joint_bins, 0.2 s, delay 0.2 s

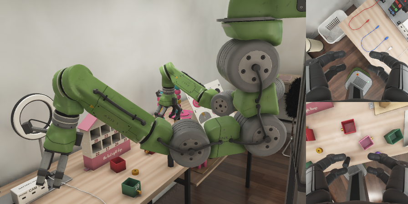R joints 18 -19 72 63 120 146 -139, 469 -333 195, 6 -5 -100, -48 -88 1, 46, tips 18 -31 130, 18 31 131, -18 31 131, -18 -31 130. L joints 23 -13 82 59 123 139 -135, 516 400 308, 29 19 -94, 54 -84 0, 52, tips 18 34 133, 18 -33 133, -18 -34 133, -18 34 133. Torso joints 749. Base. Camera 40 833 674, 38 -88 -29, -92 -39 -4

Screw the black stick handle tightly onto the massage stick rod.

115 120 113 142 137 118 145 92 128 128 128 128 128 128 128 128 128 128 128 128 128 128 128 128 128 128 128 105 128 128 128 128 128 128 128 128 128 128 128 128 128 128 128 128
